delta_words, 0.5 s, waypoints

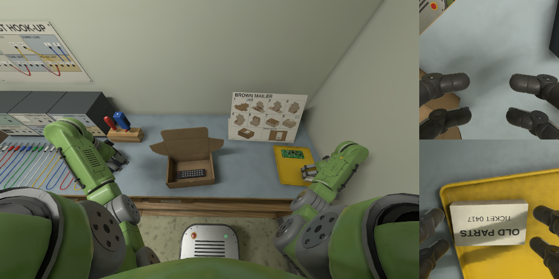R 560 746 288, 0 100 0, -98 0 20, 88, tips 18 -52 147, 18 52 147, -18 52 147, -18 -52 147. L -410 597 301, 13 99 10, -77 4 64, 34, tips 18 25 131, 18 -25 131, -18 -25 130, -18 25 130. Base. Camera 777, 0 81 58, 100 0 0

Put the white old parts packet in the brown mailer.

R left 27 down 3 away 5 tipaway 1 tipright 1 close 1t500499500i500499500m500499500r500500500 L left 1 near 1 tipaway 0 close 1t500500500i500500500m500499500r500500500 B500500500
